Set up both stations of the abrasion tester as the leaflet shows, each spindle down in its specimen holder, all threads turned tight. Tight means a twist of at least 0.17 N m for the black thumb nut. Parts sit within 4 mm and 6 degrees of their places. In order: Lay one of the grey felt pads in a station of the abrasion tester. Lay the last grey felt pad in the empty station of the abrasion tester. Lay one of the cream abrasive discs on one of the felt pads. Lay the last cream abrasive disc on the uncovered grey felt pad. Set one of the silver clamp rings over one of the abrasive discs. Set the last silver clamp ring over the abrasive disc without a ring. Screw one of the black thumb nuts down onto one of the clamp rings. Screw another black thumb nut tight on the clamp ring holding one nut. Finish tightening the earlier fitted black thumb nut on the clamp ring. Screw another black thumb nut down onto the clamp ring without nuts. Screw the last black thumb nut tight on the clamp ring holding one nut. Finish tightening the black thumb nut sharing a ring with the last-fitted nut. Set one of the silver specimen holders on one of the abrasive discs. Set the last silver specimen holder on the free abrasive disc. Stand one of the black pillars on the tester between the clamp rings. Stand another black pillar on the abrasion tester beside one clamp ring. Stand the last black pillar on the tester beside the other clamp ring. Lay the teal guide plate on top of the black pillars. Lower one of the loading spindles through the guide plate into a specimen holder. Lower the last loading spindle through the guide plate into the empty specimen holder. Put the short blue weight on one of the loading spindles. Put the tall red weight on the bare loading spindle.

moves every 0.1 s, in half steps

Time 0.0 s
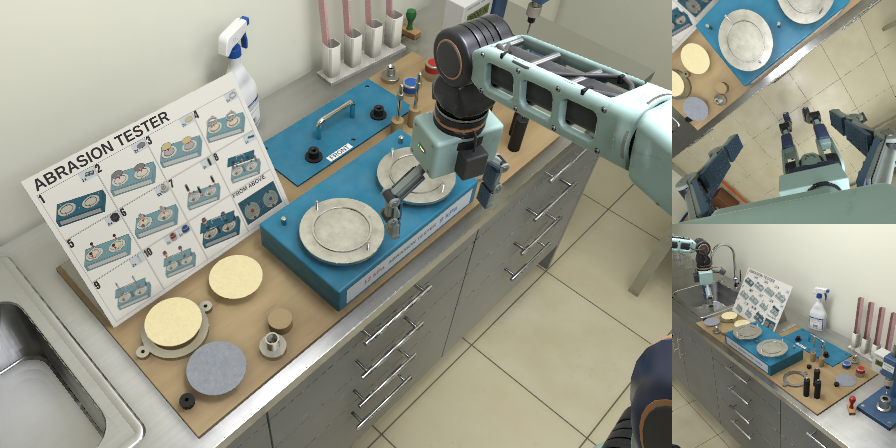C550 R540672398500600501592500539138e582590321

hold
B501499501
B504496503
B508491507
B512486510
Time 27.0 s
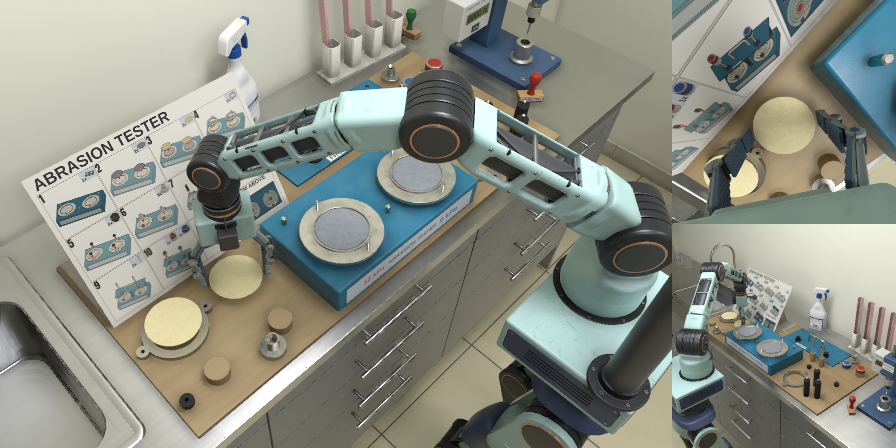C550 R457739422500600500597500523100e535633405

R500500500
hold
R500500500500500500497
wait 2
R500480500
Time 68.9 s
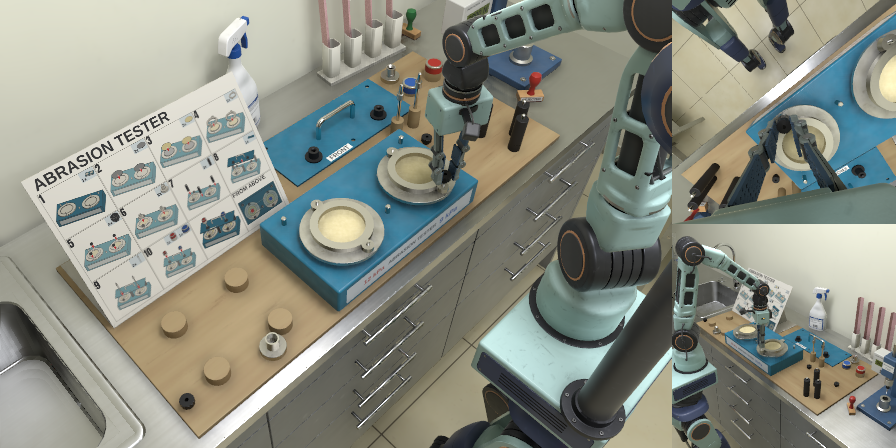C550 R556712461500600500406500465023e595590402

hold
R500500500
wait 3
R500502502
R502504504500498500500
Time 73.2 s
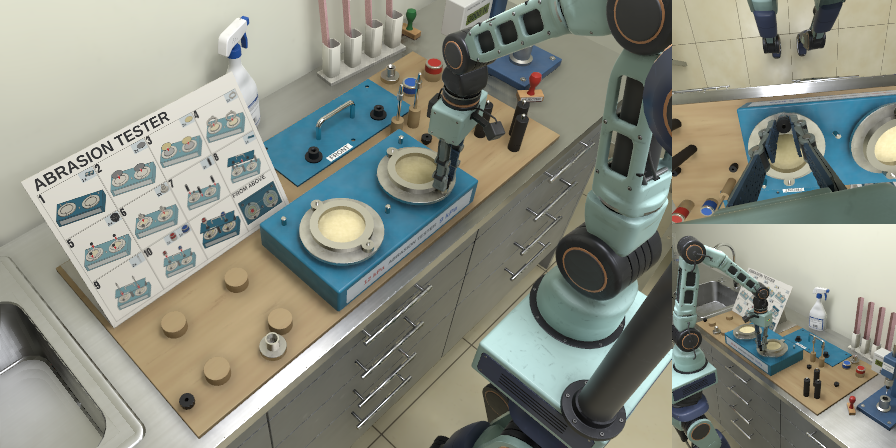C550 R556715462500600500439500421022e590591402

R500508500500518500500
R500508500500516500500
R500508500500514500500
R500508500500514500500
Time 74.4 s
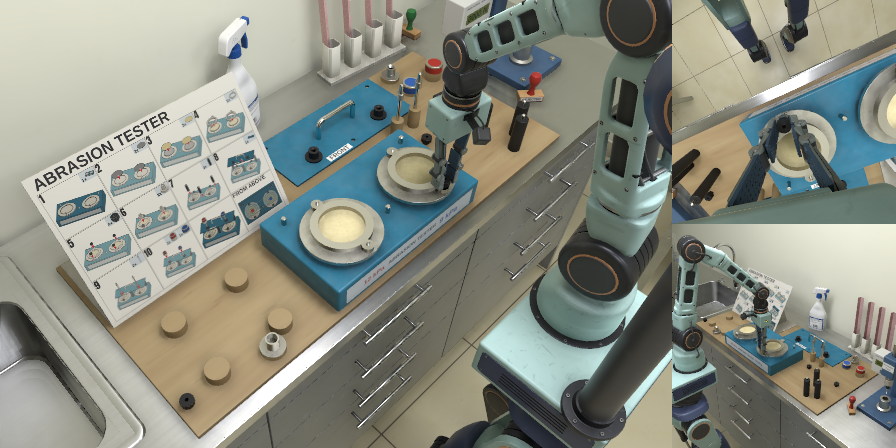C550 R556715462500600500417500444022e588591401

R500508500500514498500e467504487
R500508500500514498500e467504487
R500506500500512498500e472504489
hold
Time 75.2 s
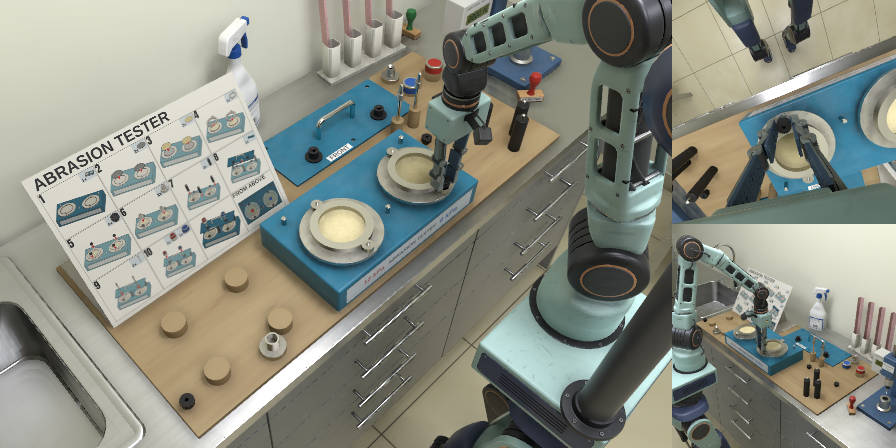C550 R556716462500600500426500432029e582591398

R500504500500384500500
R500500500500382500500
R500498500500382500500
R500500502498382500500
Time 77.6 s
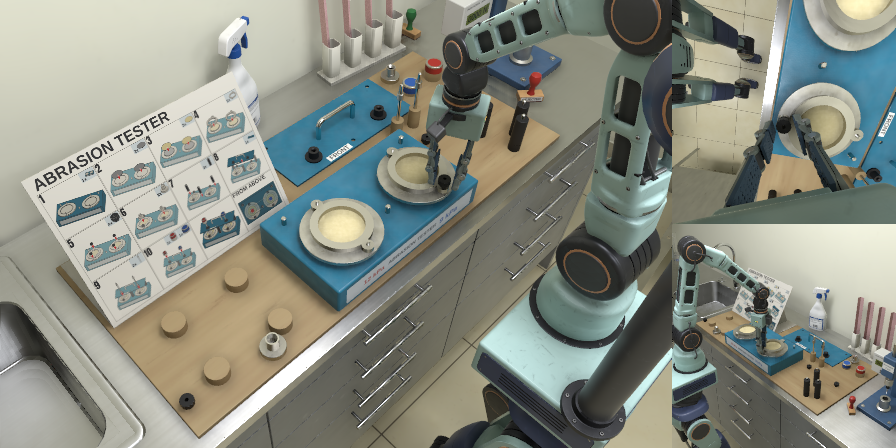C550 R556716462500600500403500525033e589591402

R500500500500420500500
R500500500500450500500
R500500500500468500500
R500500500500472500500
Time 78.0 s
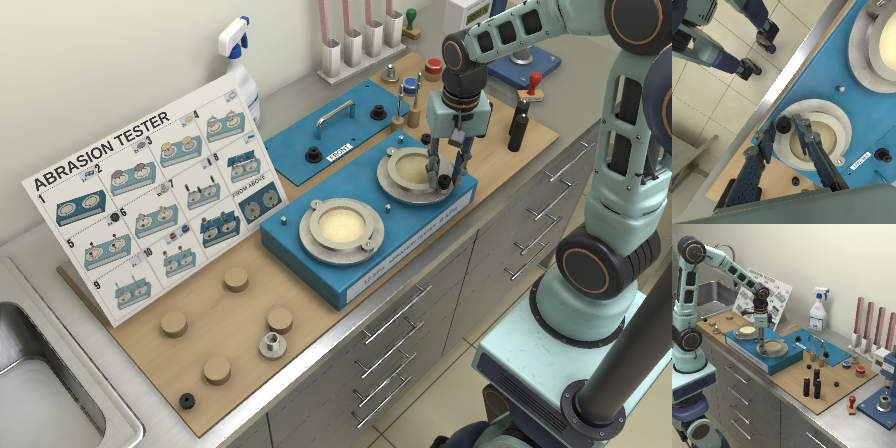C550 R556716462500600500401500487033e590591402

R500500500500470500500
R500500500500470500500
R500500500500472500500
R500500500500474500500
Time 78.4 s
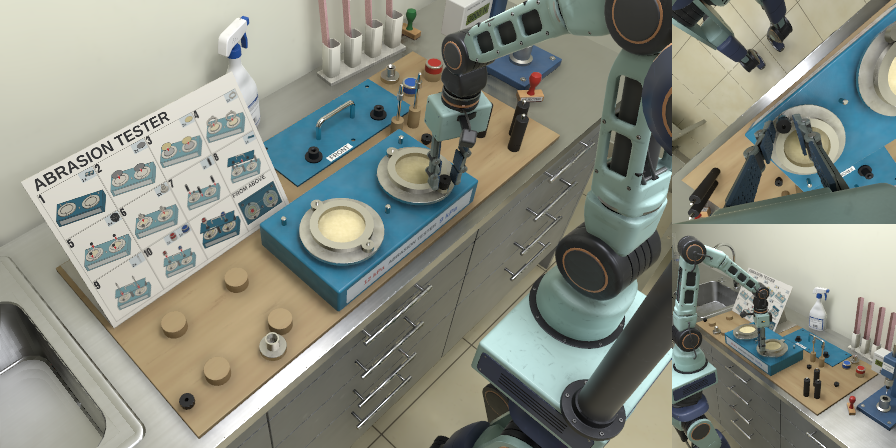C550 R556716462500600500406500466033e590591402

R500500500500484500500
hold
hold
R500500500500500500485
hold
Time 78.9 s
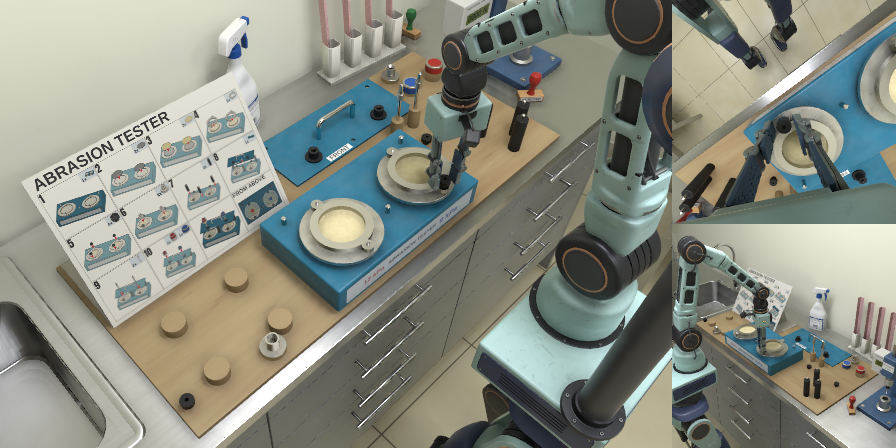C550 R556716462500600500408500461033e590591402

hold
hold
hold
hold
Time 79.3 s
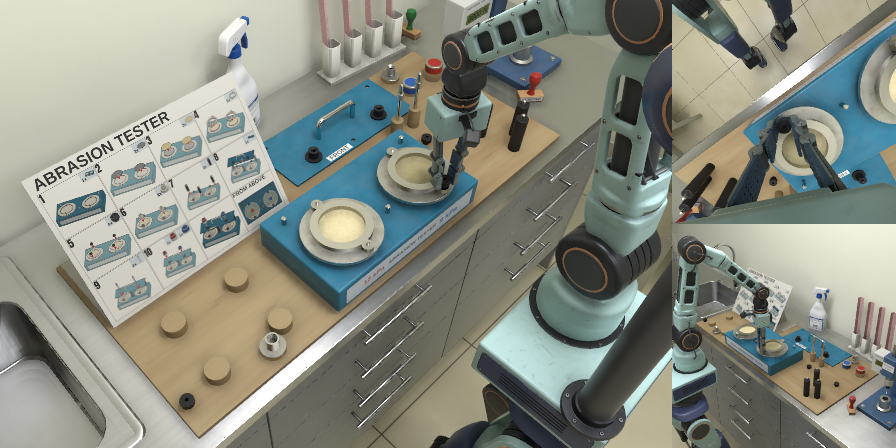C550 R556716462500600500408500461023e590591402

R500500500500512500493
R500500500500554500504
R500500500500596500500
R500500500500614500500
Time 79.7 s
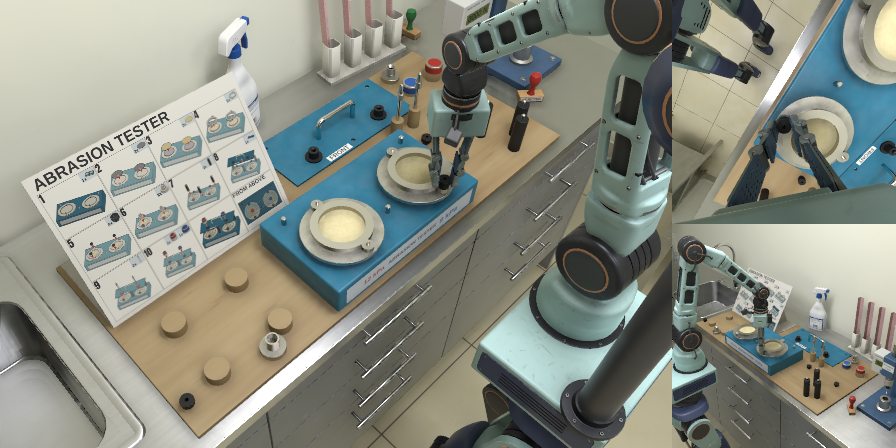C550 R556716462500600500400500509023e590591402

R500500500500618500500
R500500500500618500500
R498500500500618498500
R498500500500616498500
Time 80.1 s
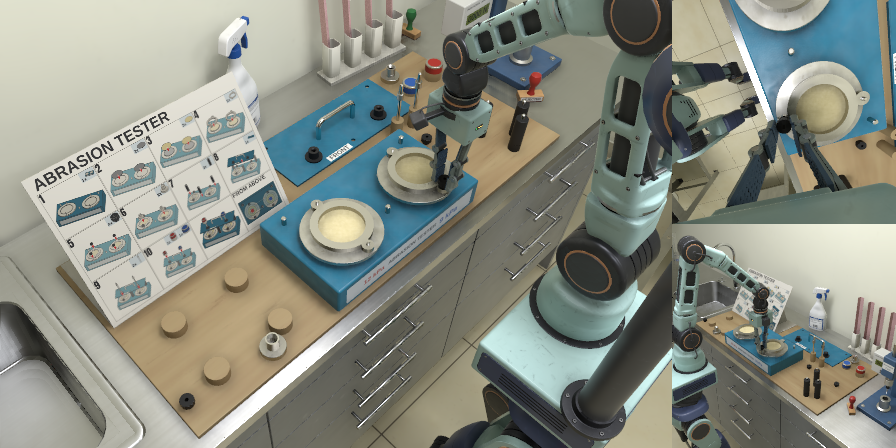C550 R556716462500600500444500583023e589591402

R498500500500618500500
R498500500500618500500
R498500500500618500500
R498500502500618498500
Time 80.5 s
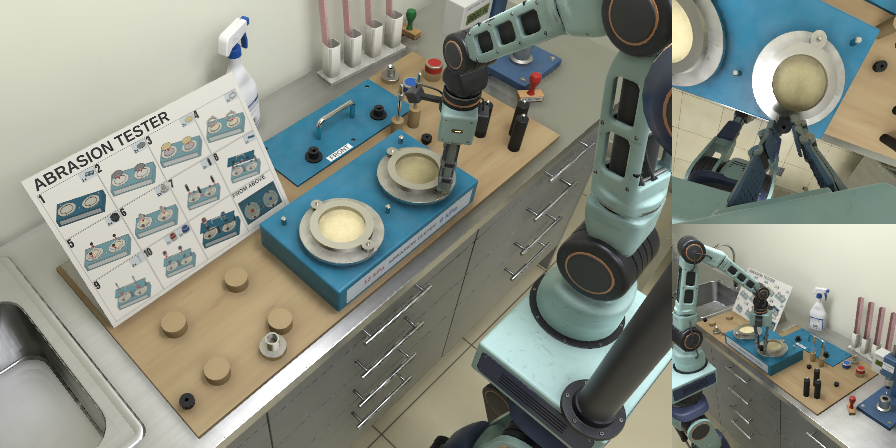C550 R556716462500600500529500596023e589591401

R498500502502618498500
R498500502502618500500
R498500502502620500500
R498500502500618500500
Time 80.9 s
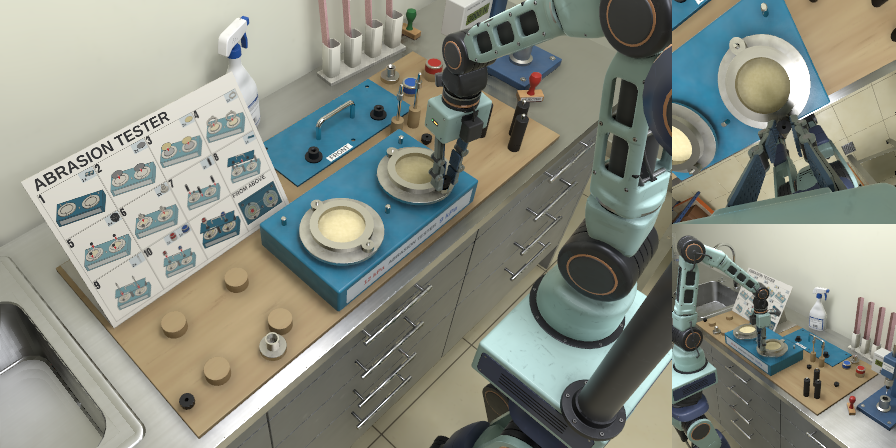C550 R556716461500600500592500539023e588591401

R500500502502616500500
R500500502502616498500
R500500502500620498500
R500500502500618500500
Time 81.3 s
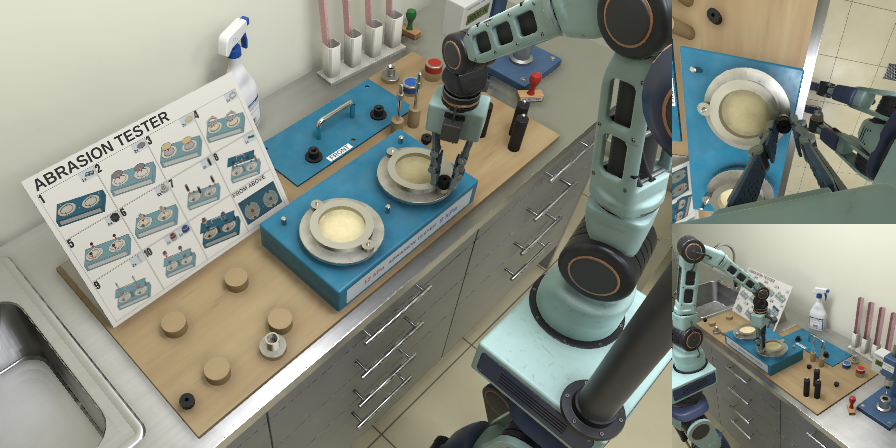C550 R556716461500600500588500453023e587591401

R500500502502618498500
R500500502502616498500
R500500502500618500500
R500500502500618500500
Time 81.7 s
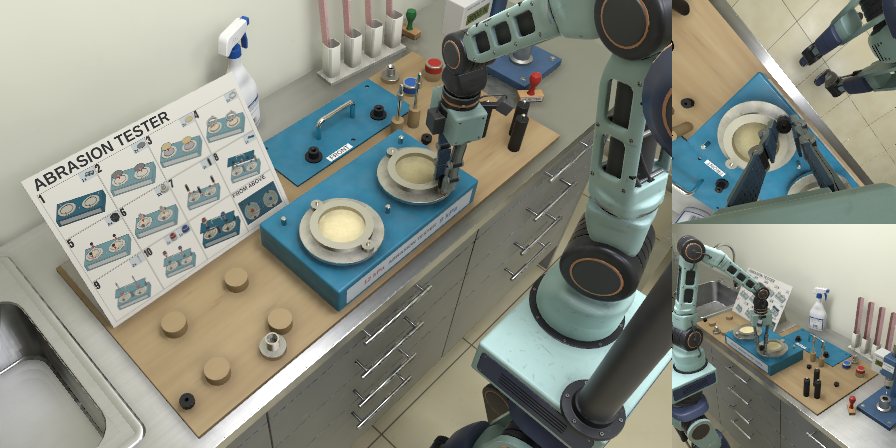C550 R556716462500600500520500402023e586591401

R500500502502618498500
R500500502502618498500
R500500502502610500500
R500500500502574500500
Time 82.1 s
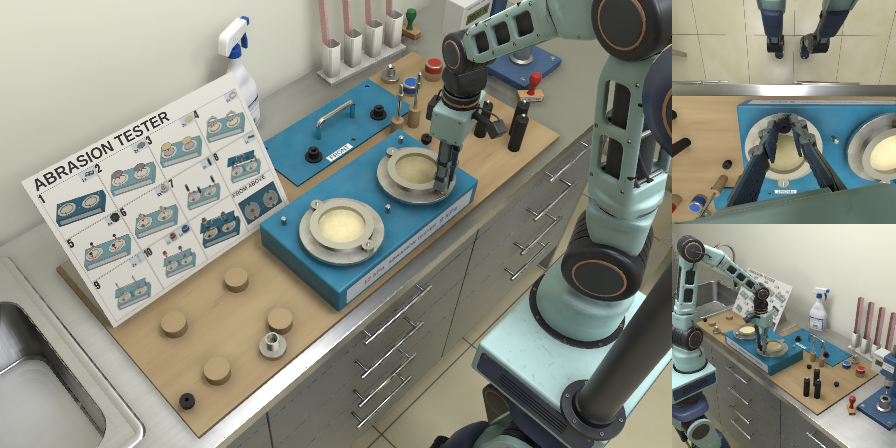C550 R556716462500600500443500418023e586591400

R500500500500538500500
R500500500500522500500
R500500500500518500500
R500500500500518500500
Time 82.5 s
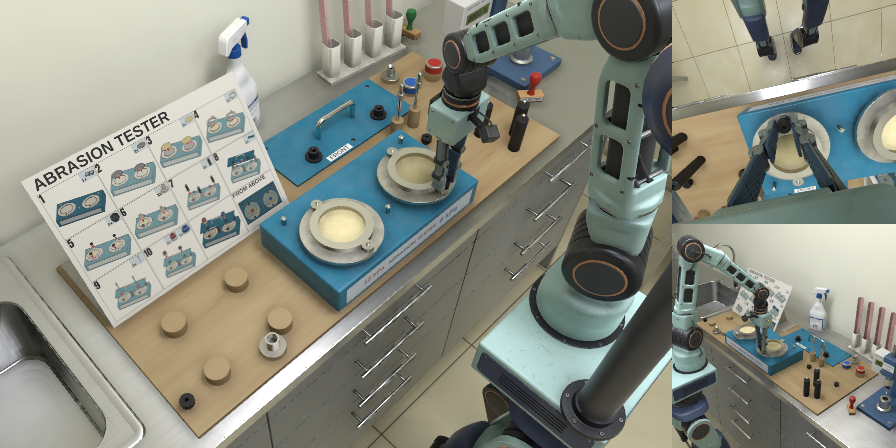C550 R556716462500600500429500429023e585591400

R500500500500520500500
R500500500500520500500
R500500500500518500500
R500500500500518500500
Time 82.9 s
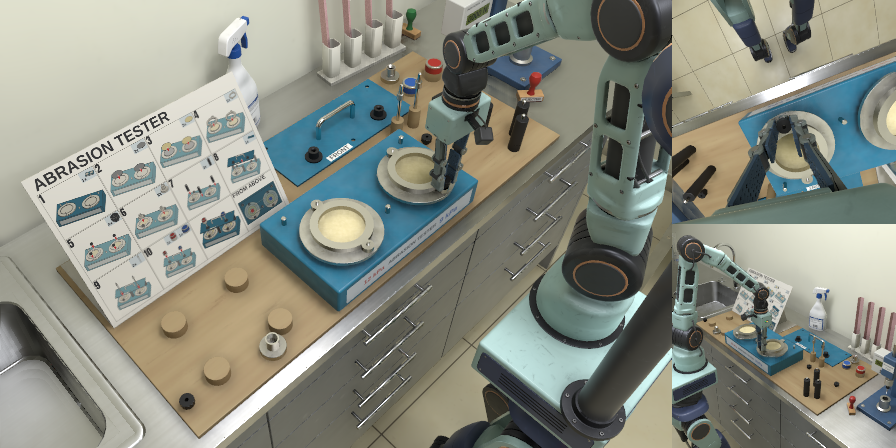C550 R556716462500600500420500440023e585591400

R500500500500518500500
R500502500500518498500e488502498
R500502500500518498500e474502489
R500500500500512500500
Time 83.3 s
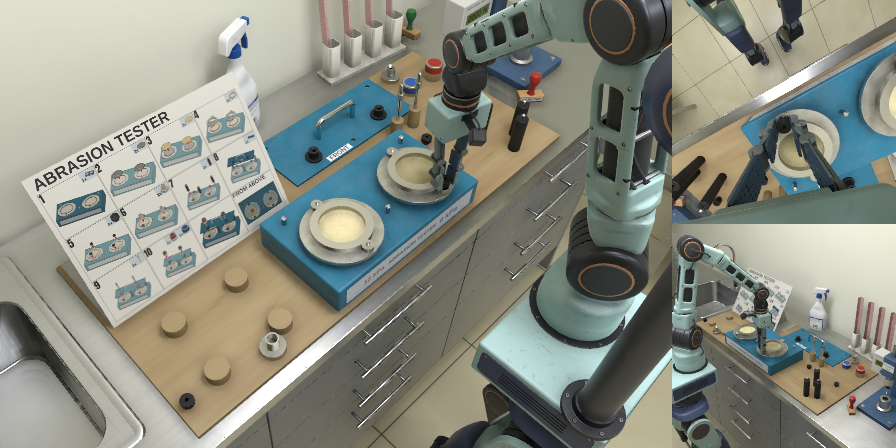C550 R556716462500600500413500451023e583591399

Re488502494
hold
hold
R500500500500452500510
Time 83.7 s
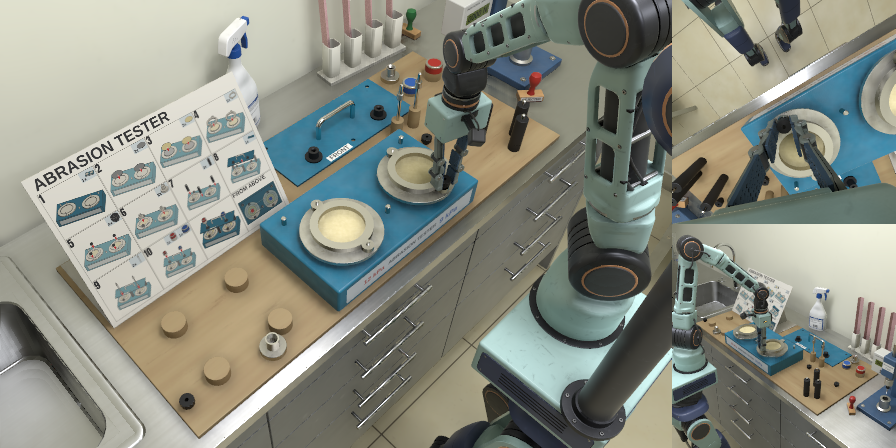C550 R556716462500600500414500449023e581592398

R500500500500402500500
R500500502500384500500
R500500500500384502500
R500500500500382502500
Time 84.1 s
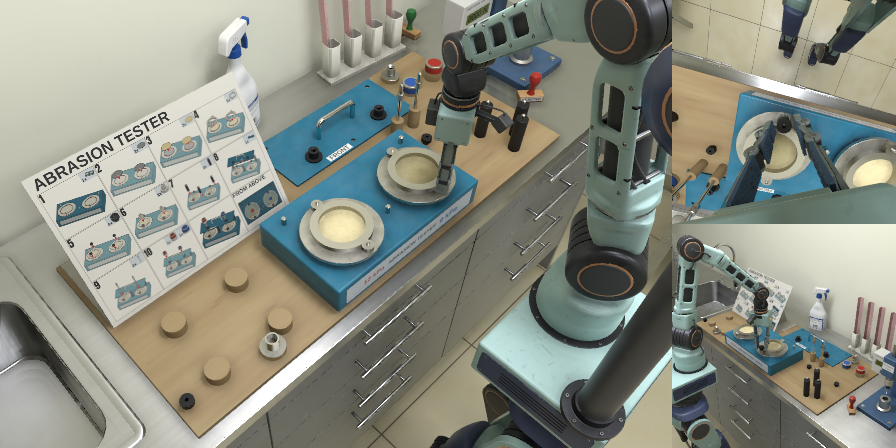C550 R556716462500600500484500401033e583591399

R502500500500382500500
R500500500498384500500
R500500500498384500500
R500500500500382500500
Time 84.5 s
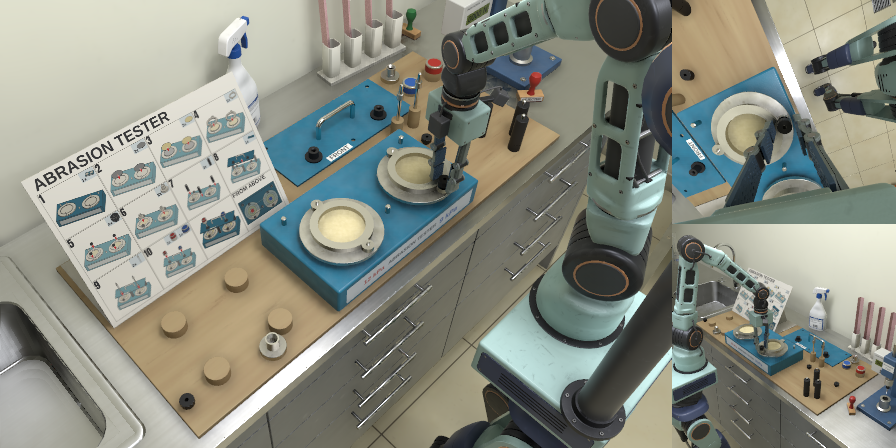C550 R556716462500600500566500425033e585591400

R500500500500382502500
R500500500498384502500
R500500500498382500500
R500500500500382500500
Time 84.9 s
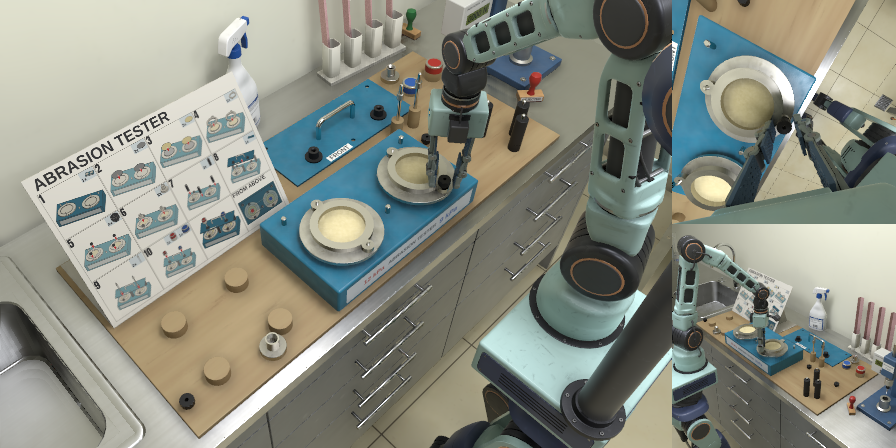C550 R556716462500600500600500503033e586591400

R500500500500382502500
R500500500500382502500
R500500500500382500500
R500500500500382500500
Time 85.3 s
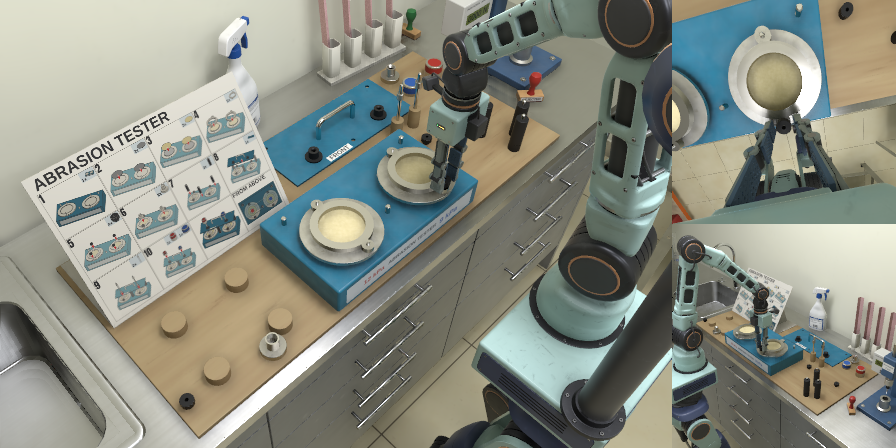C550 R556716462500600500561500579033e587591401

R500500500498382500500
R500500500498384500500
R500500500500384500500
R500500500500382502500
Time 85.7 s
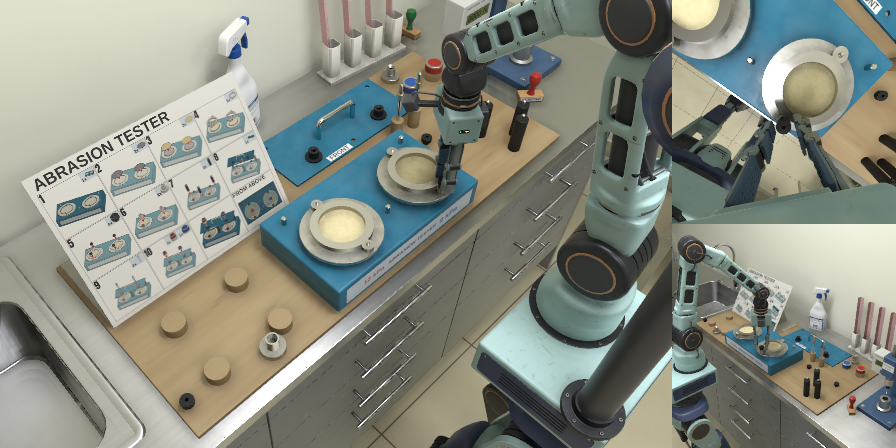C550 R556716462500600500478500597033e588591401

R500500500500382502500
R500500500500382500500
R500500500500384500500
R500500500500382500500
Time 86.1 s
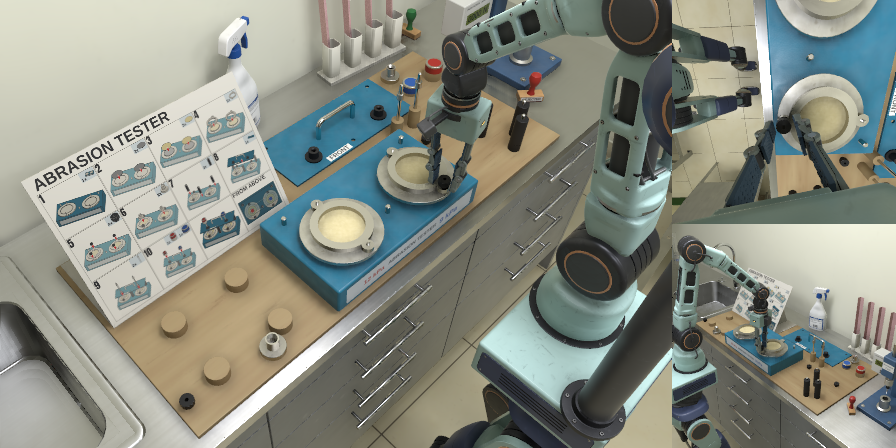C550 R556716462500600500411500545033e589591402

R500500500500388502500
R500500500498420500500
R500500500500456500500
R500502500500472500500
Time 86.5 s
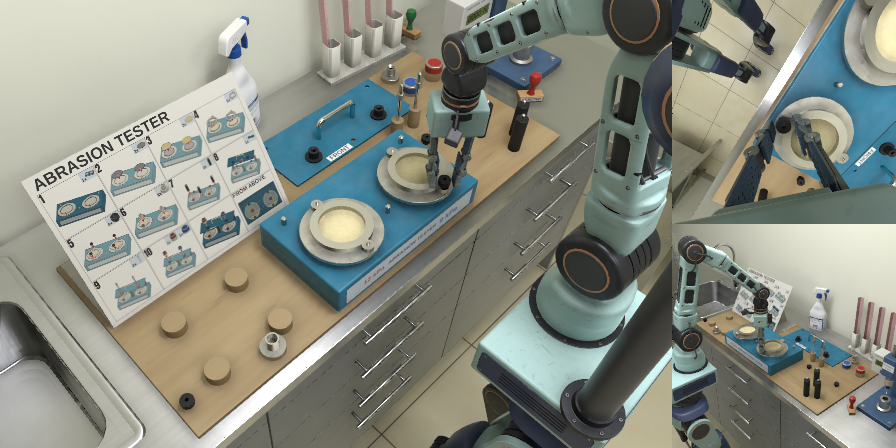C550 R556716462500600500400500494033e589591402

R500500500500476500500
R500500500500474500500
R500500500500474500500
R500500500500476500500
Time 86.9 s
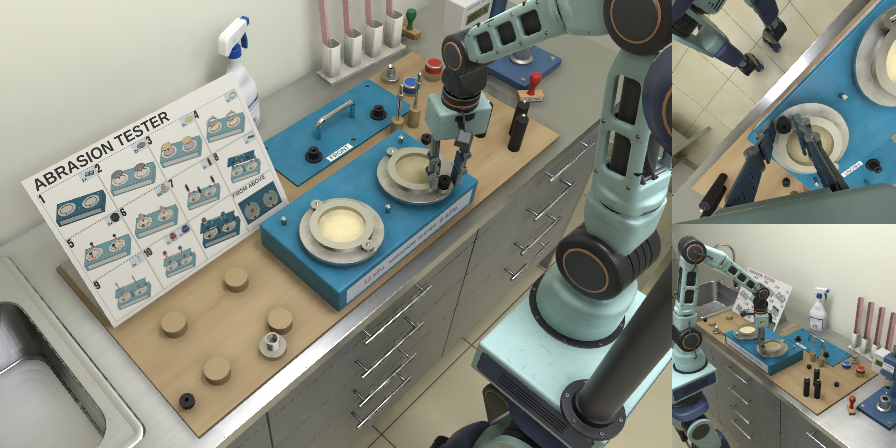C550 R556716462500600500403500475033e589591402

R500500500500476500500
R500500500500476500500
R500500500500484500500e508500504
hold
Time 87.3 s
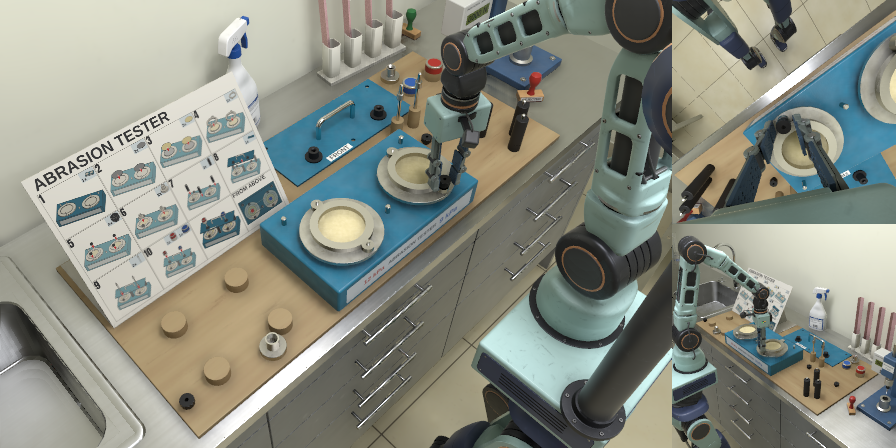C550 R556716462500600500408501462033e590591403

hold
hold
R500500500500500502485
R500500500
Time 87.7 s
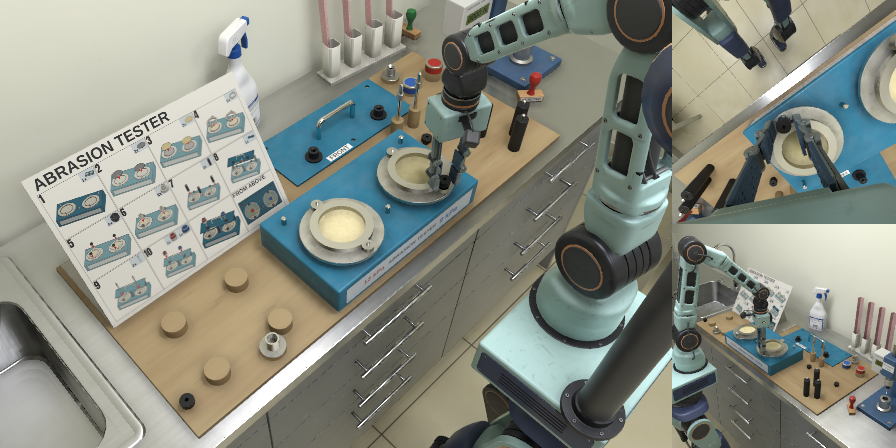C550 R556716462500600500408500462030e590591403

hold
hold
hold
hold
R500500500500502498493
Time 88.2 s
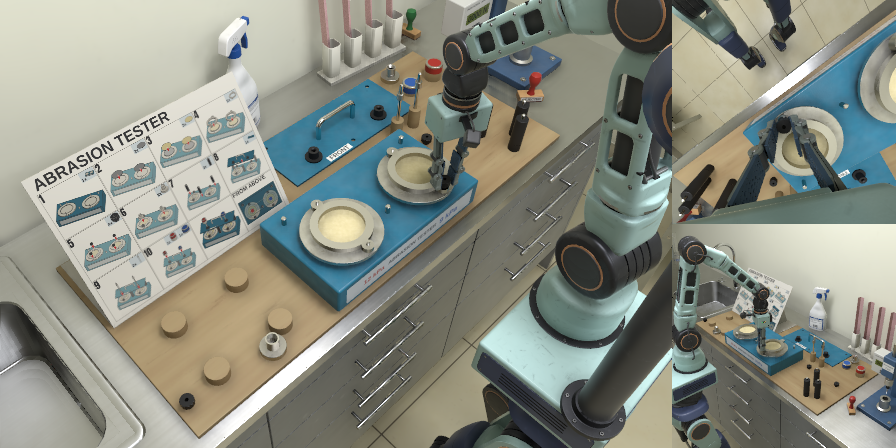C550 R556716462500600500408500462024e591591403

R500500500500538498504
R500500500500586500500
R500500500500612500500
R500500500500616498500
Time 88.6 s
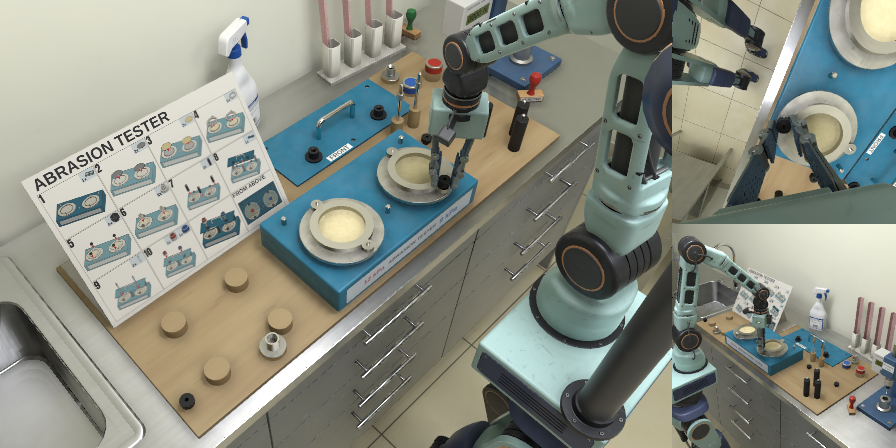C550 R556716462500600500403500524024e590591403

R498500500500618498500
R498500500500618498500
R498500500500616500500
R498500500500618500500
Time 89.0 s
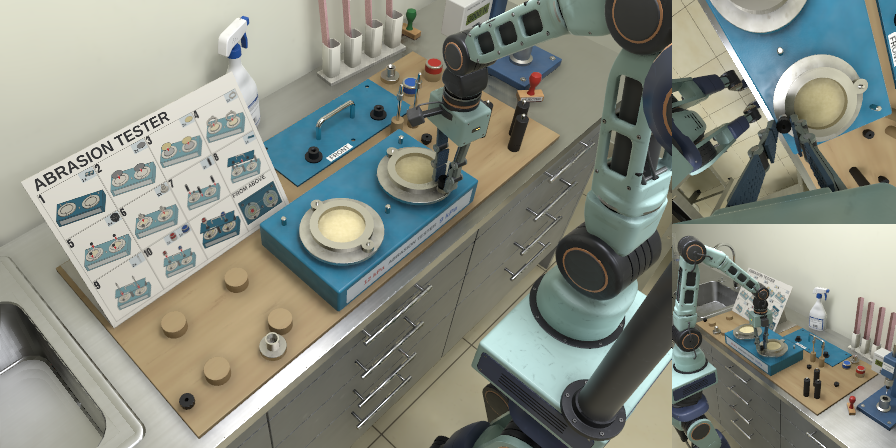C550 R556716462500600500457500590024e590591402

R498500500500618500500
R498500500500618500500
R498500502500618500500
R498500502500616498500
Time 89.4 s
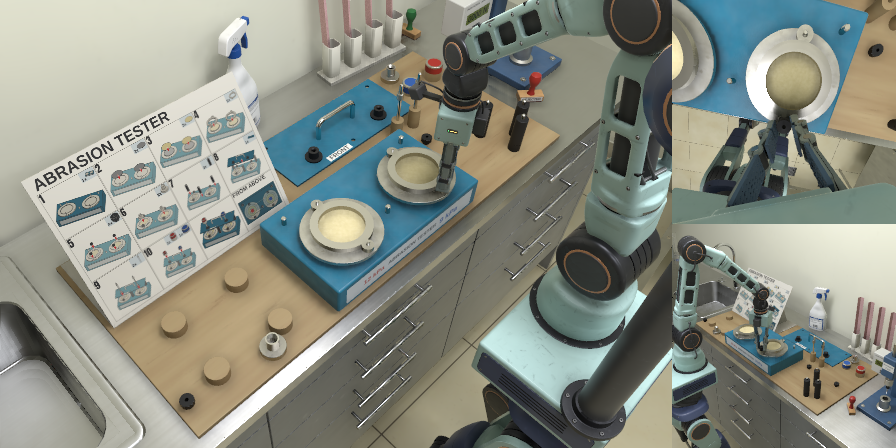C550 R556716462500600500542500591024e589591402

R498500502500618498500
R498500502502618500500
R498500502502618500500
R498500502502620498500
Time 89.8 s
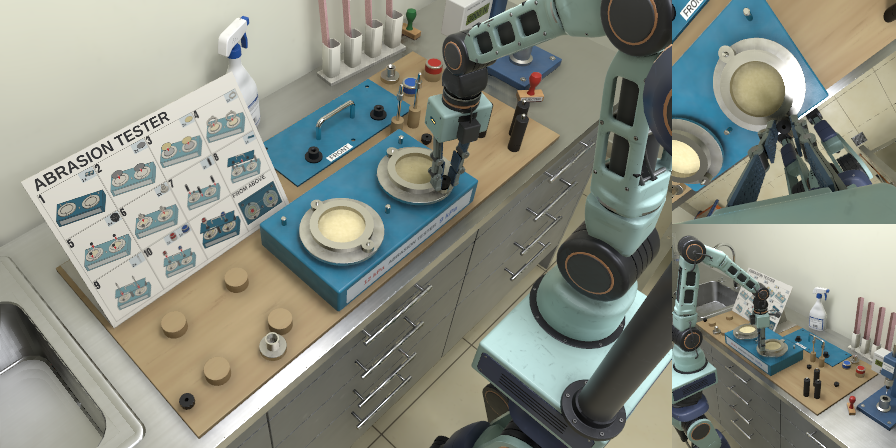C550 R556716461500600500597500524024e588591402

R500500502502618498500
R500500502502616498500
R500500502502616500500
R500500502500620500500
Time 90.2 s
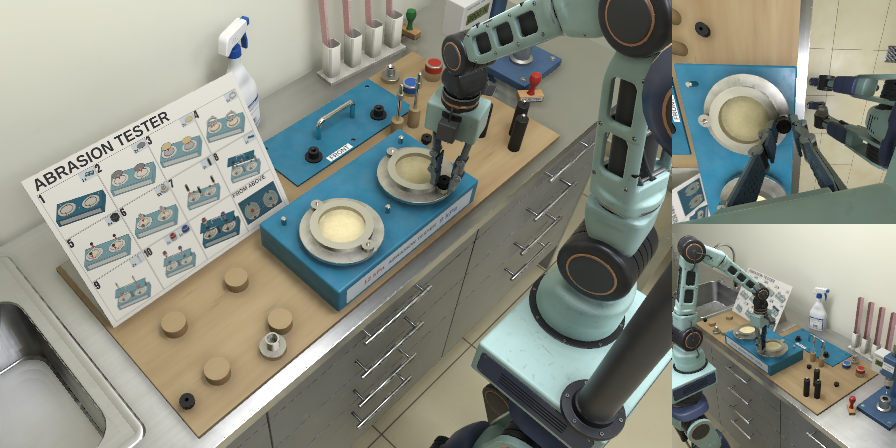C550 R556716461500600500581500441024e588591401

R500500502500618498500
R500500502500618498500
R500500502502616498500
R500500502502618498500
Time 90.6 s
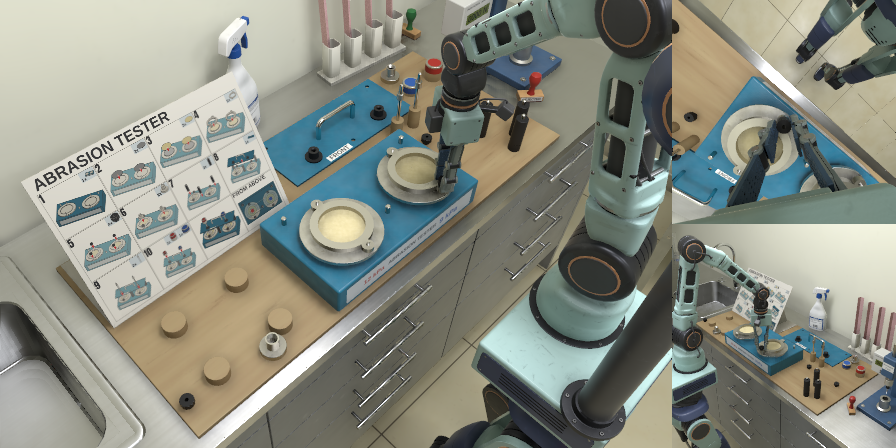C550 R556716462500600500506500400024e587591401

R500500502502620500500
R500500502502616500500
R500500500502586500500
R500500500500546498500
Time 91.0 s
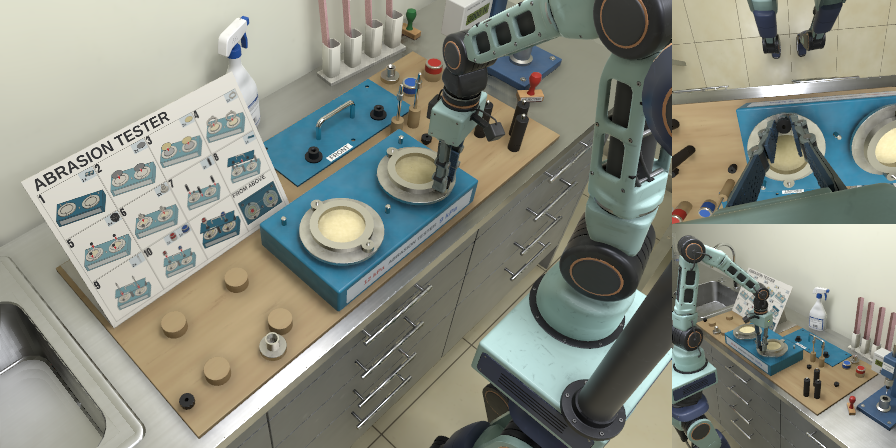C550 R556716462500600500439500421024e586591401

R500500500500524498500
R500500500500518500500
R500500500502518500500
R500500500500518500500
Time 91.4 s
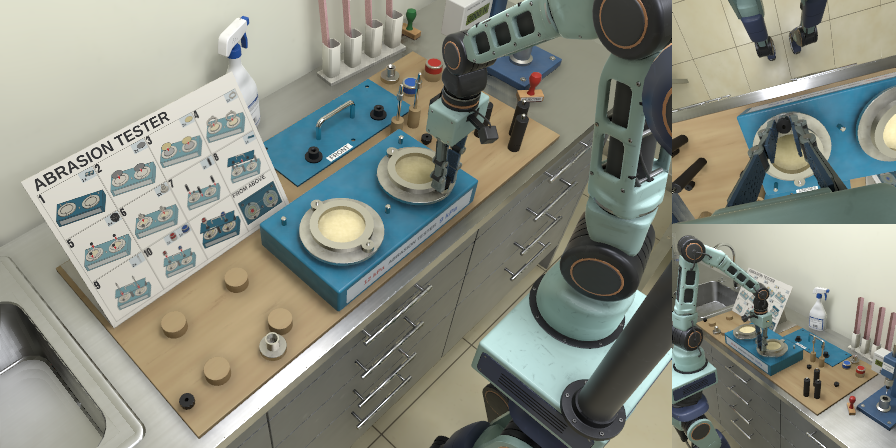C550 R556716462500600500428500431024e586591401

R500500500500518500500
R500500500500520500500
R500500500500520500500
R500500500500518500500
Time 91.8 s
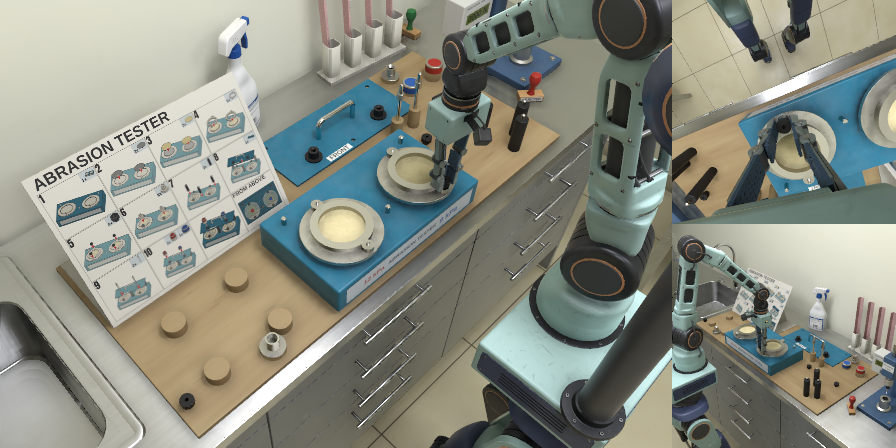C550 R556716462500600500419500442024e586591401

R500502500500518500500e490500496
R500502500500518498500e474502489
R500500500500514498500e475504485
hold
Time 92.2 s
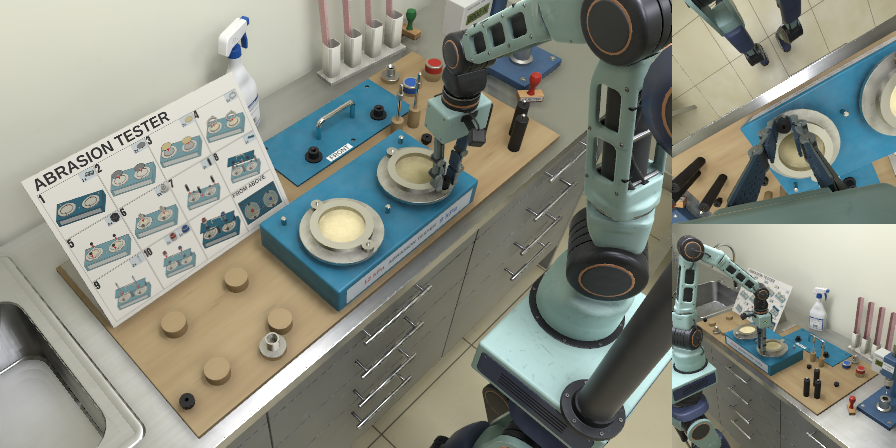C550 R556716462500600500412500452024e582592399

R500500500500502500500
hold
hold
R500500500500452500510
R500500500500402500509
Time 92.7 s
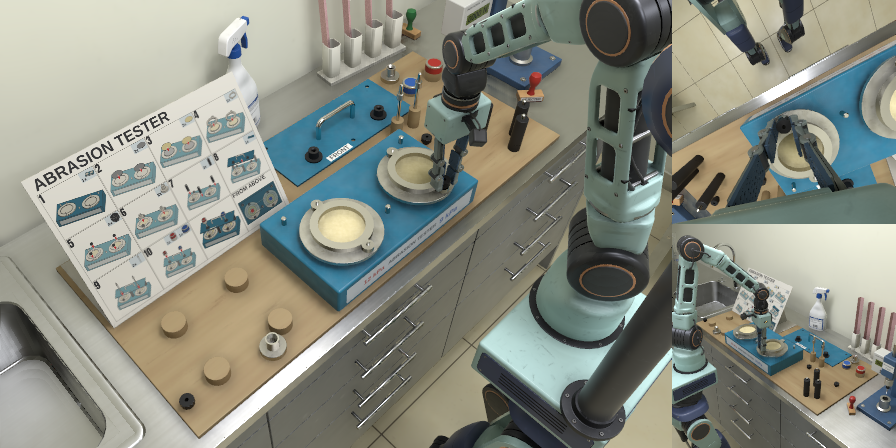C550 R556716462500600500419500441024e582592399

R500500500500382500500
R500500500500384502500
R500500500498382502500
R500500500498382500500
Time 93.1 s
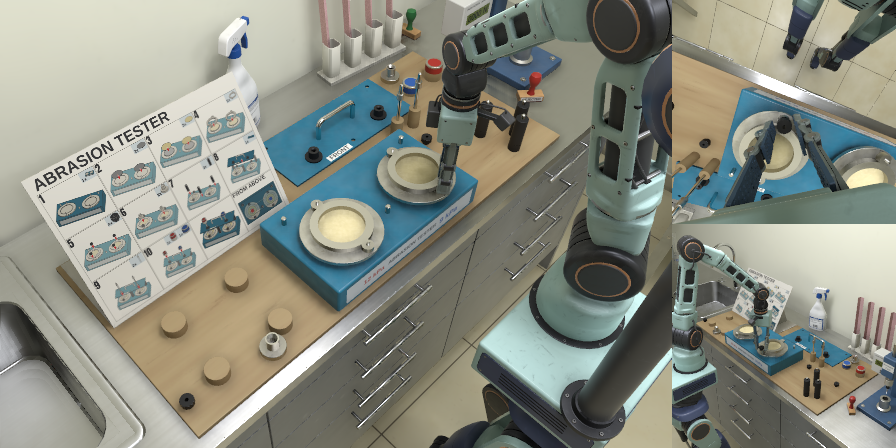C550 R556716462500600500494500400033e584591400

R500500500500382500500
R500500500500380502500
R500500500500382502500
R500500500500384500500
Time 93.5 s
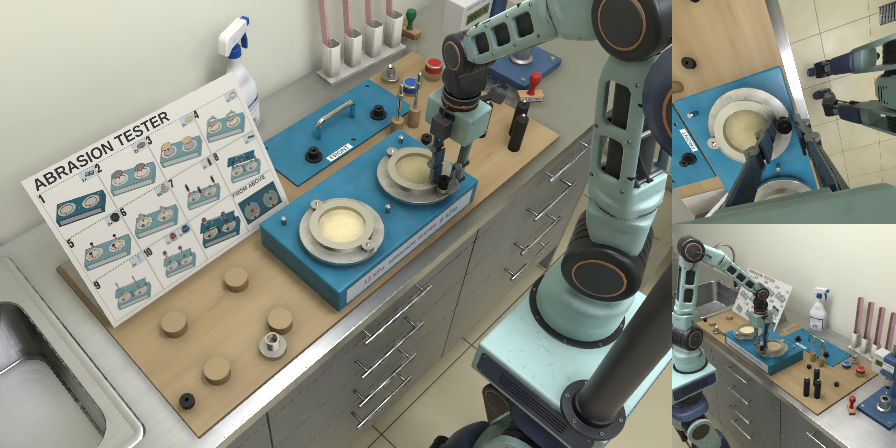C550 R556716462500600500574500433033e586591400

R500500500498382500500
R500500500498380500500
R500500500500382500500
R500500500500384502500
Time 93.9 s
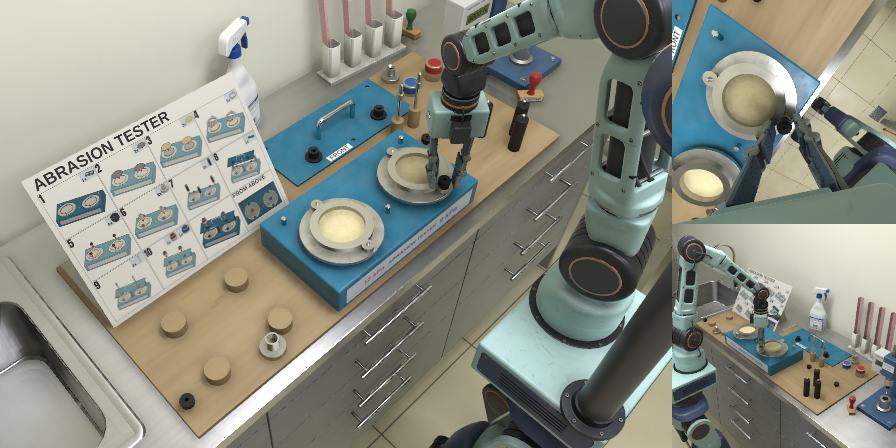C550 R556716462500600500599499514033e587591401

R500500500498382502500
R500500500498382500500
R500500500500382500500
R500500500500382502500
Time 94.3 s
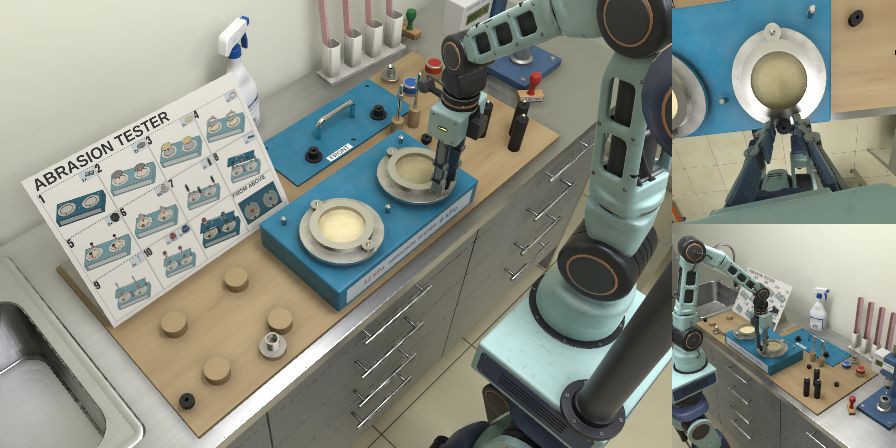C550 R556716462500600500552500585033e588591401

R500500500500382502500
R500500500500380500500
R500500500500382500500
R500500500500382500500
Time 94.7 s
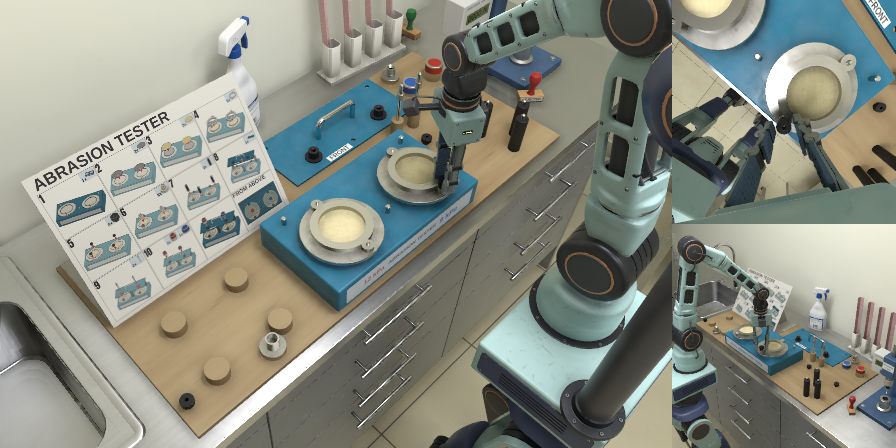C550 R556716462500600500467500594033e588591402

R500500500500384500500
R500500500498384500500
R500500500498382502500
R500500500500388502500
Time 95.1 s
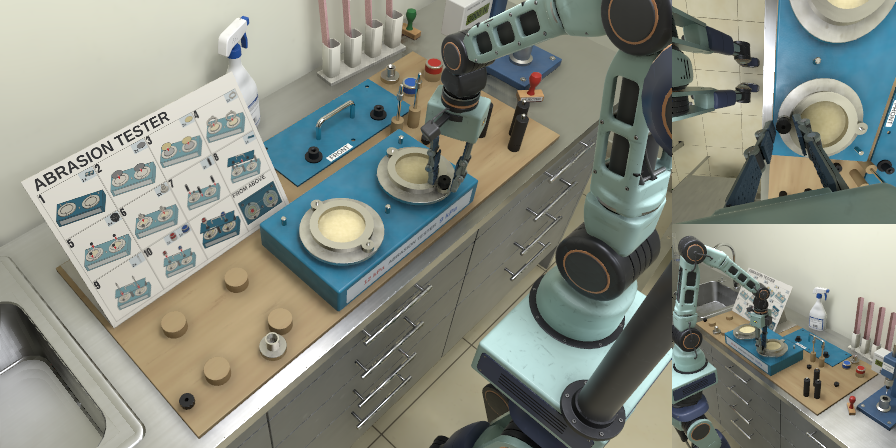C550 R556716462500600500406500535033e589591402

R500500500500420500500
R500500500500456500500
R500500500500472500500
R500500500500474500500
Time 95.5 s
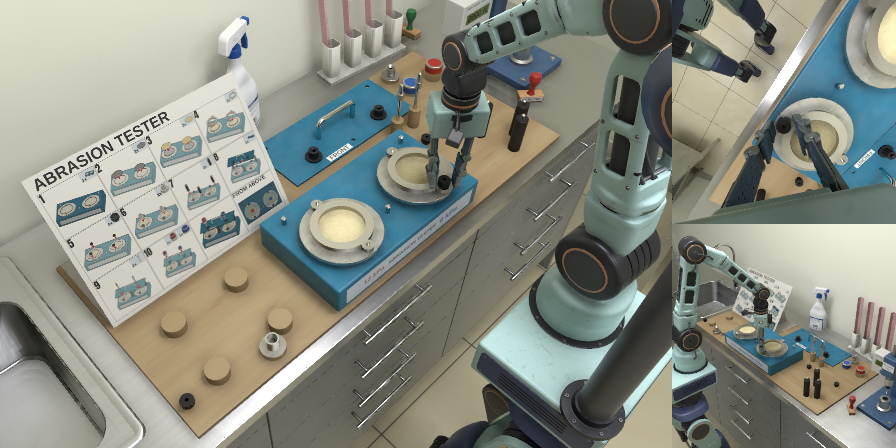C550 R556716462500600500400500492033e589591402

R500500500500476500500
R500500500500476500500
R500500500500476500500
R500500500500476500500
